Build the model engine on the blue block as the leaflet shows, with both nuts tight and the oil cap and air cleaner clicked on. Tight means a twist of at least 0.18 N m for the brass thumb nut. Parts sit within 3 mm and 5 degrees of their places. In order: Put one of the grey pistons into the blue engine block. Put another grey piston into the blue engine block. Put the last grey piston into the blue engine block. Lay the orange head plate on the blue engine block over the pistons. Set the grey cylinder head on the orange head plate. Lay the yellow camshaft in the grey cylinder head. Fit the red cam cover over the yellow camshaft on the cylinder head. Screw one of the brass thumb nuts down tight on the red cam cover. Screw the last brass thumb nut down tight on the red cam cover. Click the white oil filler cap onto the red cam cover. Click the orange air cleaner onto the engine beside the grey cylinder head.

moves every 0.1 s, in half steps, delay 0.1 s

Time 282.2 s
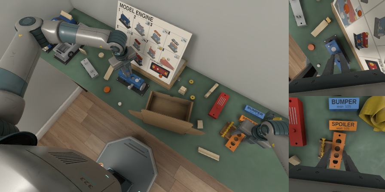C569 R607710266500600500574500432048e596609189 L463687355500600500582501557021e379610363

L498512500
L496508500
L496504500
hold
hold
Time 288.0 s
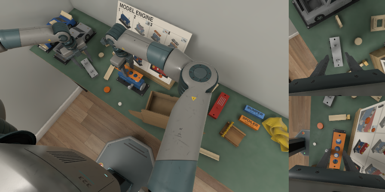C569 R466676352500600500557500582048e530601296 L393697382500600500580500560068e321604342

R500510498
R500510498
R500512496
R500512496
R500512496
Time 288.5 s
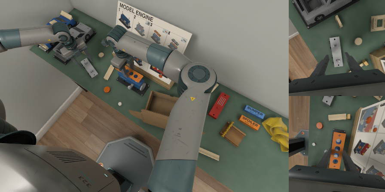C569 R466679352500600500557501582048e530602296 L392697382500600500580500560068e321604342

R502512496
R502512496
R502516496
R500498498
hold
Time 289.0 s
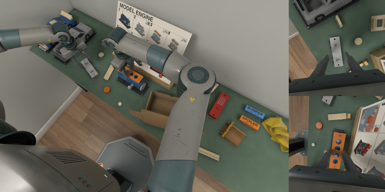C569 R466680352500600500557500582048e530603296 L392697382500600500580500560068e321604342

hold
R502498496
hold
hold
hold
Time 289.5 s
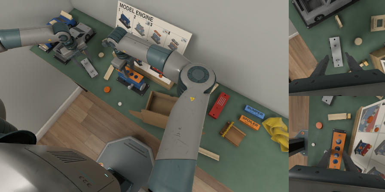C569 R466680352500600500557501582048e530603296 L393697382500600500580500560068e321604342

R500502498
R500506498
R500510496
R502510496
R502512496
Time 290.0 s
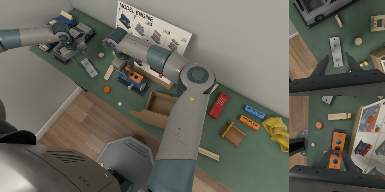C569 R466681352500600500557501582048e530604296 L392697382500600500580500560068e321604342

R500512496
R500512498
R500512498
R500512496
R500512496
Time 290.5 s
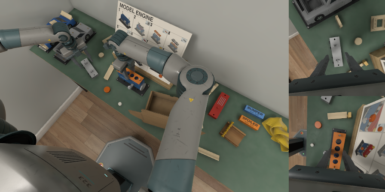C569 R466684352500600500557500582048e529606296 L393697382500600500580500560068e321604342

R500510496
R500510498
R500510498
R500512498
R500512496
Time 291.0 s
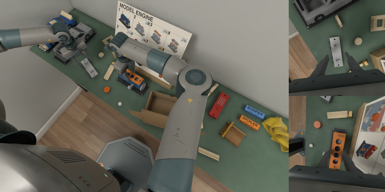C569 R466687352500600499557501582048e529607296 L393697382500600500580500560068e321604342

R500512496
R502508496
hold
hold
hold
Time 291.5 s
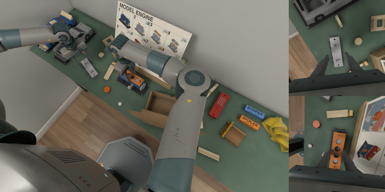C569 R466690352500600500557500582048e529609295 L392697382500600500580500560068e321604342

R500498498502500500514
hold
hold
R500498496
hold
hold
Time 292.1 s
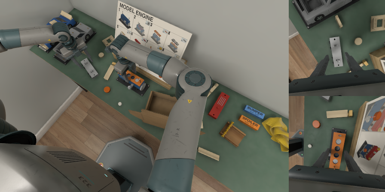C569 R466690352500600500557500582062e529609295 L392697382500600500580500560068e321604342

R515484487 L500518496
R535472475500502500500 L498540496
R569468457500506500500 L498560496
R599474440500512500472 L500564496
R622482428498524500500 L500552496
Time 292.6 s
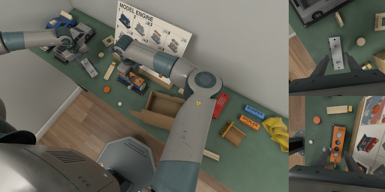C569 R473686348500600501559499581062e535607293 L392705382500600500580500560068e323606342

R631488421498536500500 L500534496
R635494417498546500500 L500516498
R635498417498554500500 L498506498500500500460
R637500418498562500500 L500500498500500500460
R637502420500566500500 L500498498500500500460
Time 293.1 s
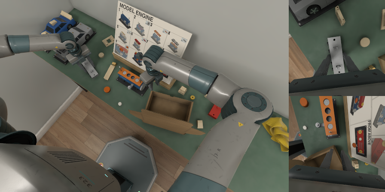C569 R502685331500600500581500559034e562605275 L392711382500600500580500560047e324610343

R637504420500570500500 L500498498500500500490
R635506419498572500500e582500384 L500498498500500500490
R635506419498574500500e572494385 L500498498500500500490
R635506419498574500500
R635506419500574500500
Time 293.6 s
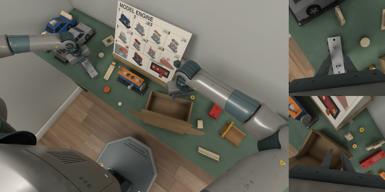C569 R533686314500600500600500508034e583605250 L392711382500600500580500560047e324610343

R637508418500572500500
R637508418500570498500
R635508417498566498500
R633508417498560500500e526490386
R633508417500554500500
